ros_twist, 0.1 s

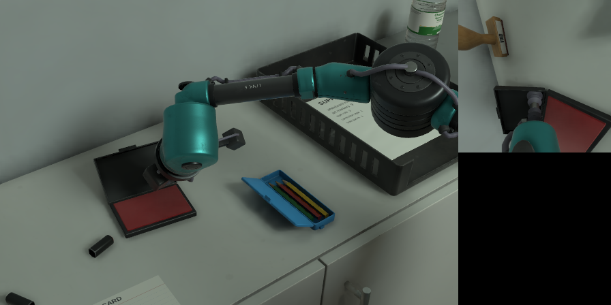R 666 -396 12, 36 -50 -79, -68 45 -59, 0. Camera 447 377 667, 12 -79 -60, -99 -16 1

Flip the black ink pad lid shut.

twist: {linear: {x: 0.010, y: 0.006, z: 0.015}, angular: {x: -0.55, y: -0.37, z: 0.13}}
gripper: {position: 0.000}
